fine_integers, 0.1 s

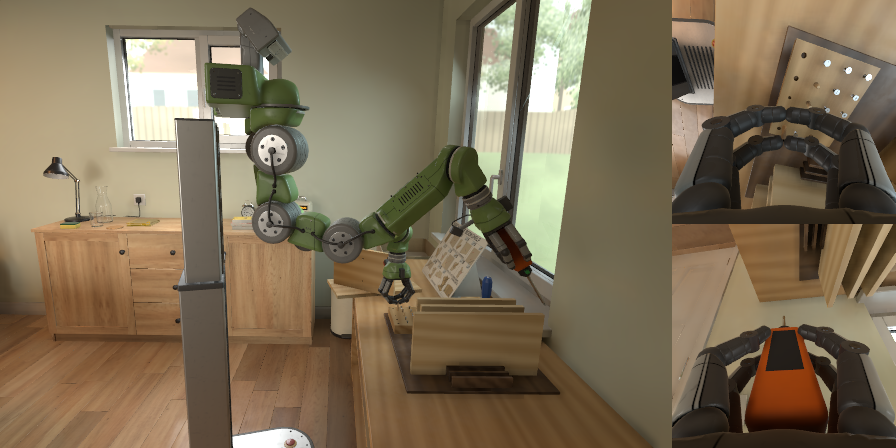R 583 -420 1115, 54 -19 -82, 34 94 0, 28, tips 18 -21 144, 18 23 145, -18 27 146, -18 -24 145. L 501 29 824, 0 -3 -100, 100 1 0, 0, tips 18 8 130, 18 -5 130, -18 -8 131, -18 8 131. Base. Camera -29 -1131 1362, 25 95 -20, 97 -26 1
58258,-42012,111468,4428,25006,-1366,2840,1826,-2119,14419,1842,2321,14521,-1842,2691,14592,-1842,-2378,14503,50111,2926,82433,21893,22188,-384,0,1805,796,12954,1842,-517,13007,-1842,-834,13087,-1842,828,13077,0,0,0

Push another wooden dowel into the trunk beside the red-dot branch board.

58195,-41990,111582,4425,24987,-1369,1371,1768,1364,12516,2242,-2580,11318,-1442,-2512,11492,-1442,2519,11403,50035,2985,87565,21919,22209,-419,0,1806,743,12958,1842,-353,12929,-1842,-415,12852,-1842,430,12867,-16,5,0
